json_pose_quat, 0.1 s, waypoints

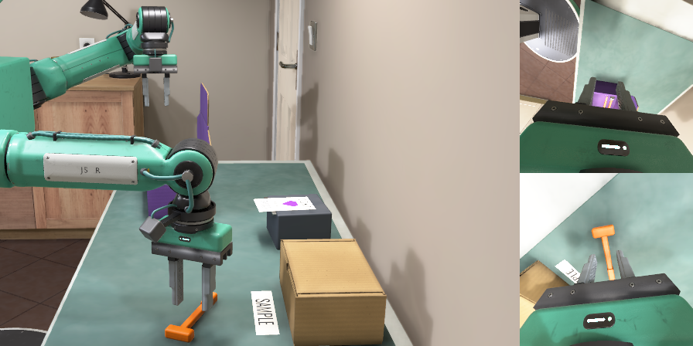R 694 -554 57, -1 0 -100, -97 25 1, 38. L 459 212 214, 4 -13 -99, 96 27 1, 40. Base. Camera 860 -1405 518, -7 95 -29, 100 8 2
{"right": {"position": [0.694, -0.554, 0.057], "rotation": [0.005, 0.611, -0.792, -0.001], "gripper": 0.038}, "left": {"position": [0.459, 0.212, 0.214], "rotation": [0.055, 0.604, 0.794, -0.039], "gripper": 0.040}, "base": [0.000, 0.000, 0.000]}

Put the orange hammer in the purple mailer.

{"right": {"position": [0.694, -0.549, 0.025], "rotation": [0.005, 0.608, -0.794, -0.001]}, "left": {"position": [0.458, 0.212, 0.214]}, "base": [0.000, 0.000, -0.001]}
